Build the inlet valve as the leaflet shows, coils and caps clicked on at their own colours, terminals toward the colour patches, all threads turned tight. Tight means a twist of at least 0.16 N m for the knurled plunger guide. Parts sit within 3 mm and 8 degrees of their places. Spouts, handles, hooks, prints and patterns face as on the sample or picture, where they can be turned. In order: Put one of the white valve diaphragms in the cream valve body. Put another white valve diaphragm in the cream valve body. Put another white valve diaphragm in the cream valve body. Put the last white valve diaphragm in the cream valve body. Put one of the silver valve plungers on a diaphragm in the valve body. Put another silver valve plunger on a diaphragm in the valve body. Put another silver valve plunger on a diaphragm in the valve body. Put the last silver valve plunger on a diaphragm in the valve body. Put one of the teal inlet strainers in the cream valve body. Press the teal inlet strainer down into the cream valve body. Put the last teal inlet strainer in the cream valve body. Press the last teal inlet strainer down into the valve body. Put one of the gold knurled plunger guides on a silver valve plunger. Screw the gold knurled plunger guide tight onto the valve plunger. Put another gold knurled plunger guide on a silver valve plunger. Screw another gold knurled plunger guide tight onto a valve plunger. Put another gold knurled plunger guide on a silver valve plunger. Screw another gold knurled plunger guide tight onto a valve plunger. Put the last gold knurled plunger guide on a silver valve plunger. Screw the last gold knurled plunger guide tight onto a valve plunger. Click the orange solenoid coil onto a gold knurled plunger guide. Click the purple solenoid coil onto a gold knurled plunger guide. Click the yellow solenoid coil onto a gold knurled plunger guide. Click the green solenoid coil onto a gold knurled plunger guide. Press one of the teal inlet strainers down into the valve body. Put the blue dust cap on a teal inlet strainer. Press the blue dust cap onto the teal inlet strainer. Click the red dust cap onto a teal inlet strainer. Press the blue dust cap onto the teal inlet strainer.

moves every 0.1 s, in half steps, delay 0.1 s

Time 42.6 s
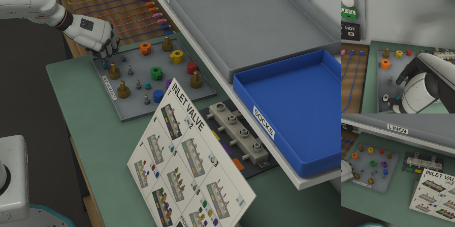C543 R442765619508594533599496488025t521534677i521599678m509562605r486557594l470555585e361667512

R494502502
hold
hold
R500498498
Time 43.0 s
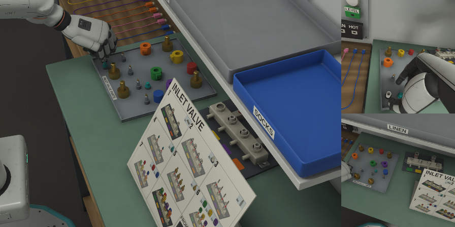C543 R440766620507594533599497489025t521534677i521599678m509562605r486557594l470555585e361667513

hold
R500498496
R502498496
hold
hold
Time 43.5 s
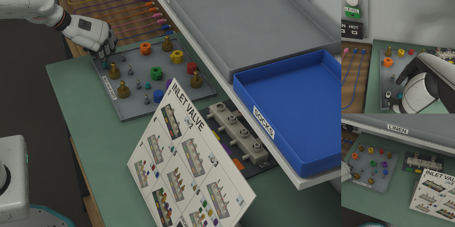C543 R440766620507594533599497489025t521534677i521599678m509562605r486557594l470555585e361667512

hold
R500508502t500506500i500495500
R500516506t500511500i500490500
R500524508t500504499i500496499m500500499r500500499l500500499
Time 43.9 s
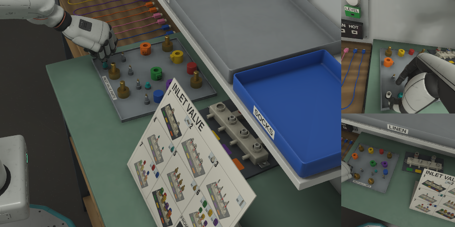C543 R440768621507594533599497489017t521540677i521594678m509562605r486557594l470555585e362667514

R500524510t500501500i500499500m499500500r500499500l501500500
R500524510t500499500i500499500
R500520508t500503500i500496500r500500499l500500499
R500514504t500501500i500499500r500501500l500501500
